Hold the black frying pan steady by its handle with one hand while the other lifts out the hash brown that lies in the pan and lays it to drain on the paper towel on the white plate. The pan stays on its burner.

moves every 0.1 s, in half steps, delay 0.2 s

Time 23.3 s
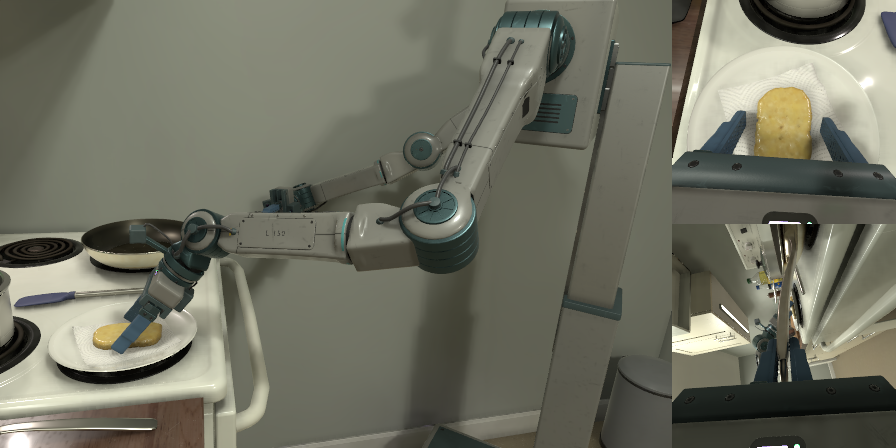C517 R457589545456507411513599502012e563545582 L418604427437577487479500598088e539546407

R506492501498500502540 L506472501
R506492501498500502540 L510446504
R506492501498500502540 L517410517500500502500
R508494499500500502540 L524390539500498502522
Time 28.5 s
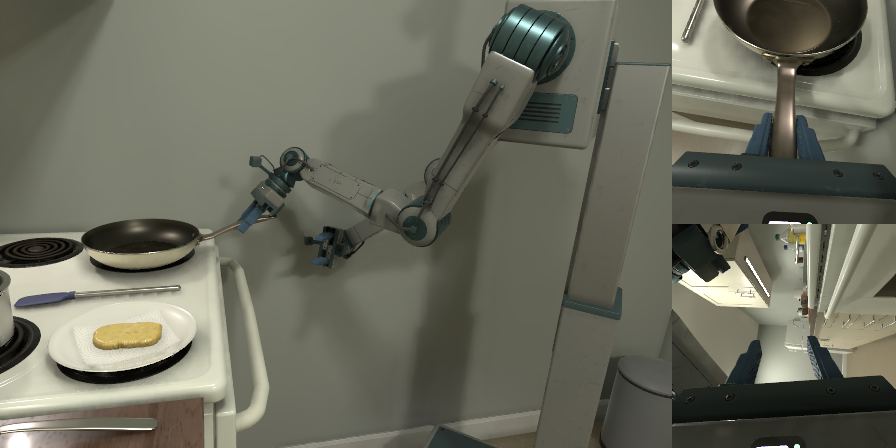C517 R493609548467479408486597483053e580562584 L444595543437574477466500594027e554573509

L515498448500530500500
L513498437500536500500
L512498431500540500500
L506498428500542502500
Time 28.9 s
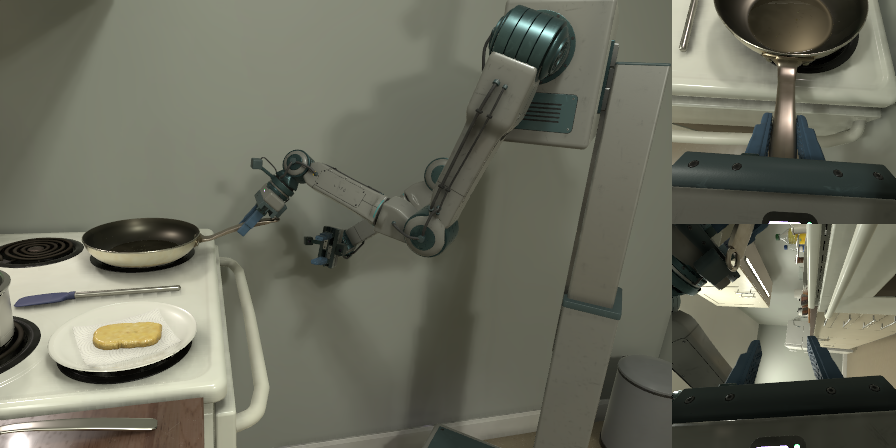C517 R493609549467479408486597483053e580562584 L446595536435575488482500598027e558578498

L502496427500542502500
L498496427498542502500
L494496428498544500500
L490496427498544500500
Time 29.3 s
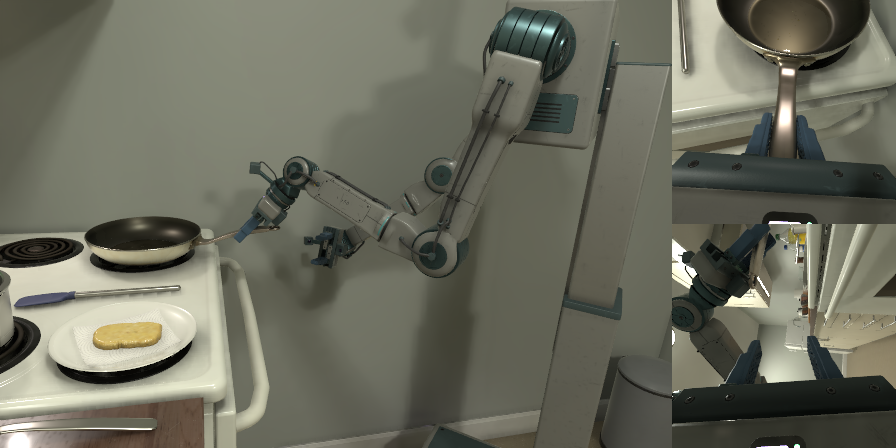C517 R493609548467479408486597483053e580562585 L446595524433574505507500600027e558581477

L488496429500544500500
L483498434500540500500
L482498440500536500500
L482498452500530500500
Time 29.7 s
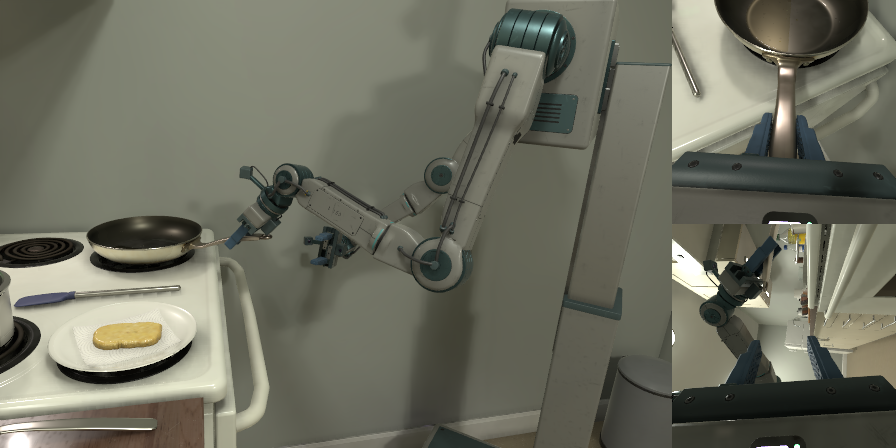C517 R493609548467479408486597483053e580562585 L444595513437574522532500595027e552577453

L486496463500522500540
L492496478498514502540
L496496489498506502540
L501496496500500502540
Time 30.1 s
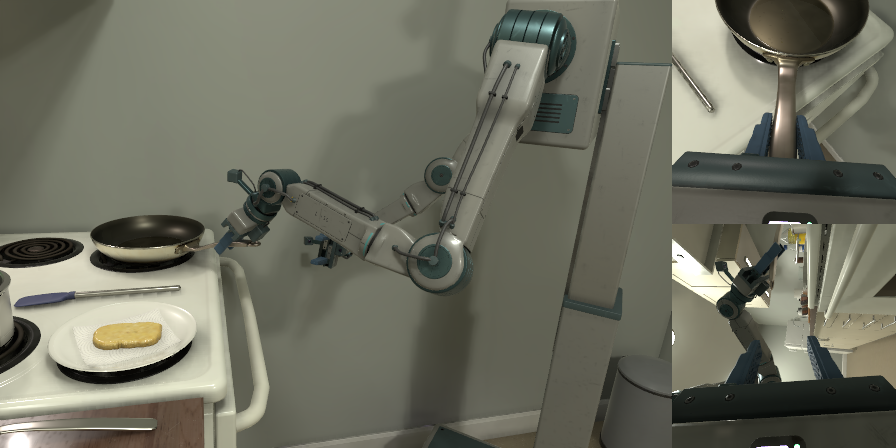C517 R493609548467479408486597483053e580562585 L441595506441575531547499589027e548572440

L502496498500498500540
L502496500500498500533
hold
L502498500
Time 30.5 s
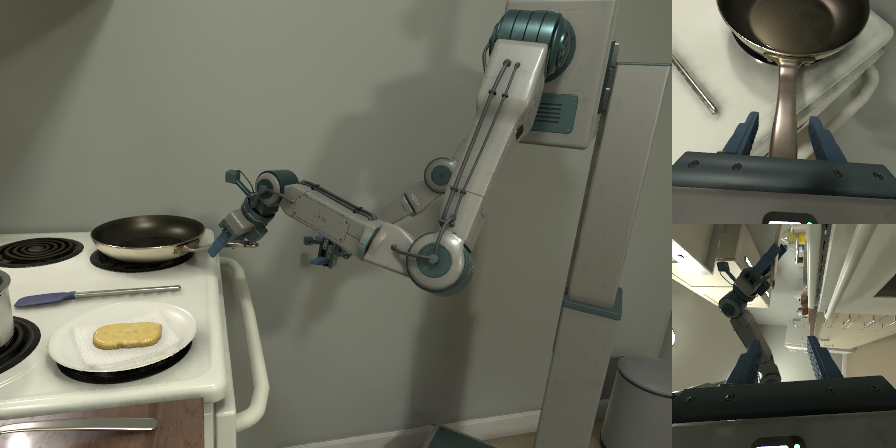C517 R493609548467479408486597483053e580562585 L441595506441574531547500588067e548572439

L504496501
L511482496
L520464491
L533440485
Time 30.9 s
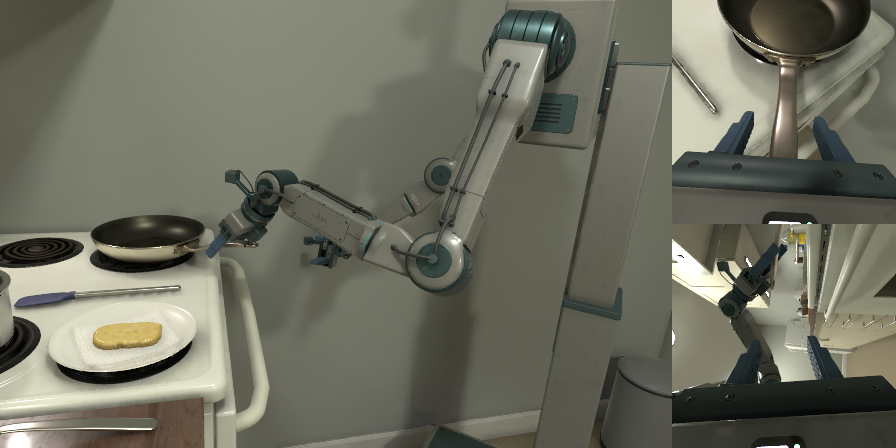C517 R493609548467479408486597483053e580562585 L441595505441575531547500588070e548572439

L542422481
L548412478
L549412476
L542424481
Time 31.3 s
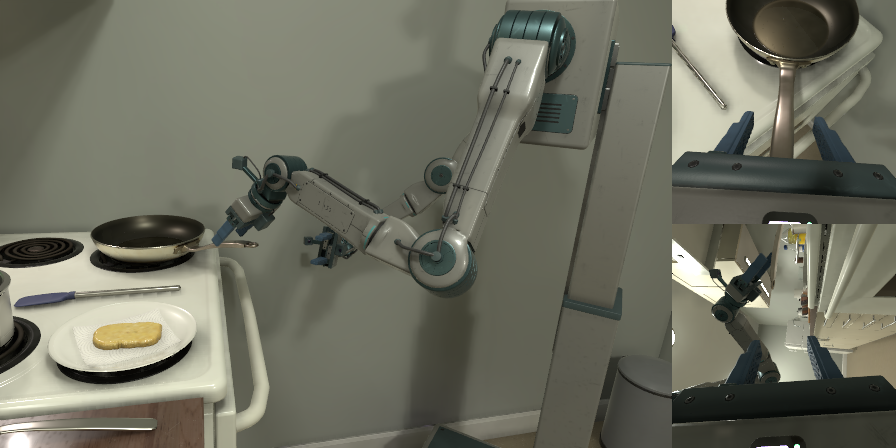C517 R493609548467479408486597483053e580562585 L446586503441574531546500589070e548569434

L533442485
L519464493
L511480498
hold
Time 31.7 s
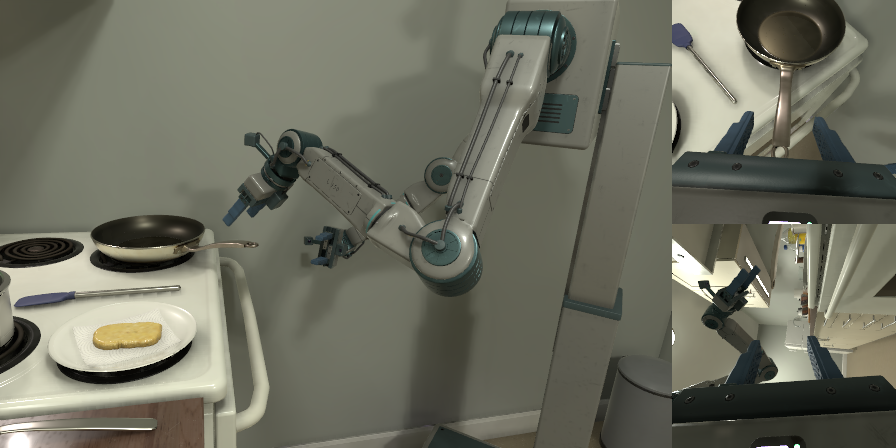C517 R493609548467479408486597483053e580562585 L453573500441574531547500589070e545562422

hold
hold
hold
hold
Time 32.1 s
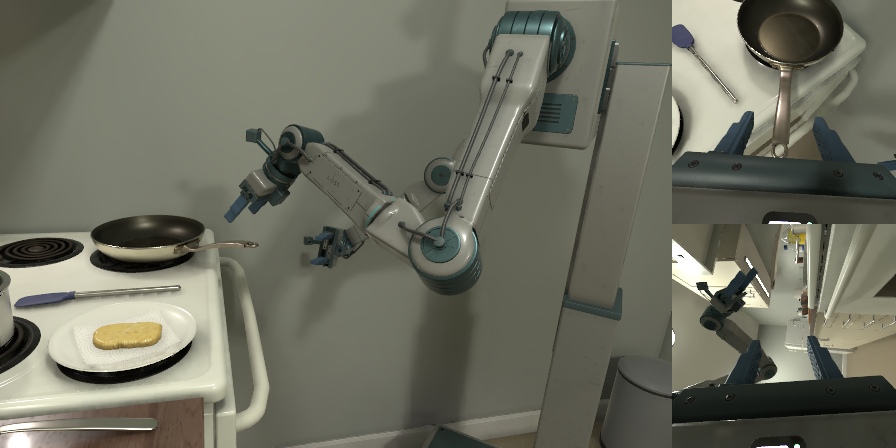C517 R493609548467479408486597483053e580562585 L453573500441575531547500589070e545561421

hold
hold
hold
hold
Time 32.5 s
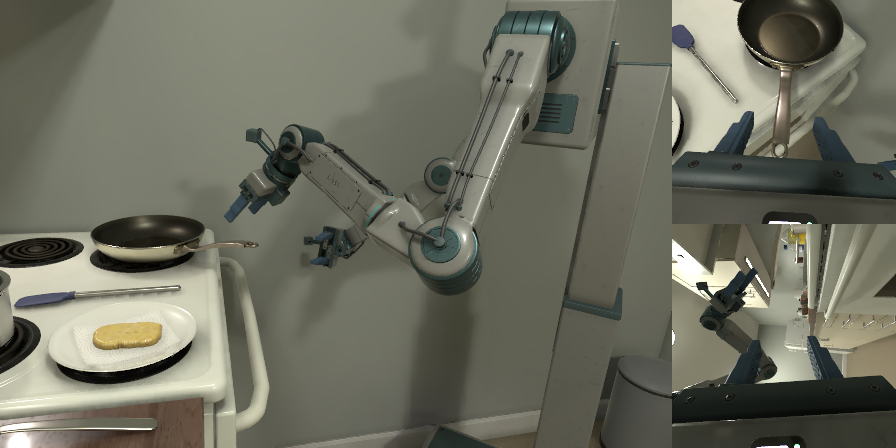C517 R493609548467479408486597483053e580562585 L453573499441574531547500589070e545561421

hold
hold
hold
hold
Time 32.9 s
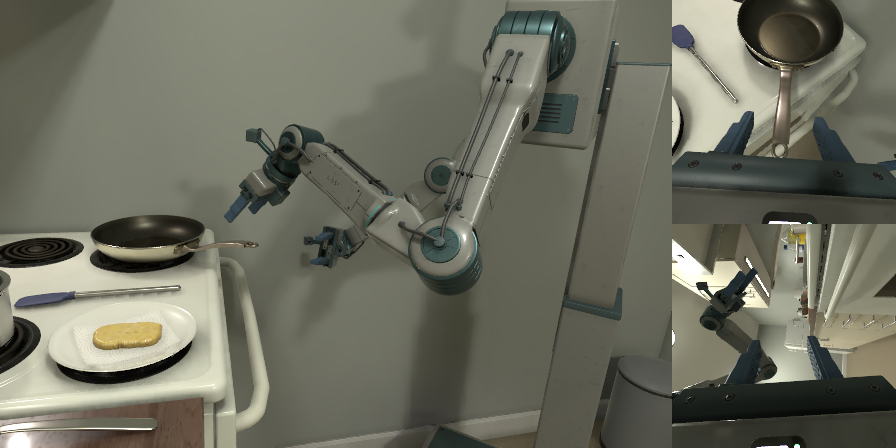C517 R493609548467479408486597483053e580562585 L453573499441574531547500589070e545561421

hold
hold
hold
hold
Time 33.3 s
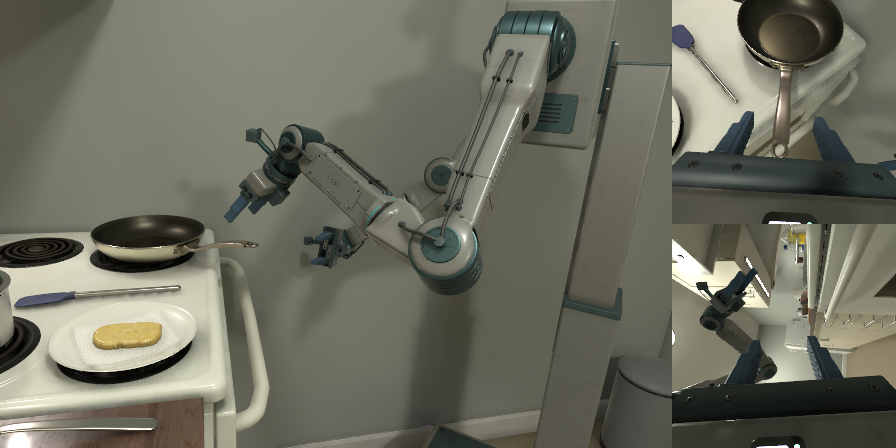C517 R493609548467479408486597483053e580562585 L453573499441574531547500589070e545561421

hold
hold
hold
hold
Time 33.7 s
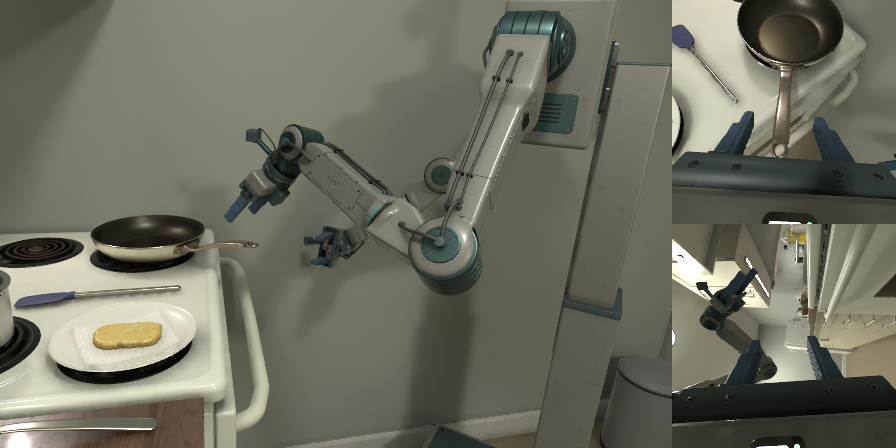C517 R493609548467479408486597483053e580562585 L453573499441574531547500589070e545561421

done
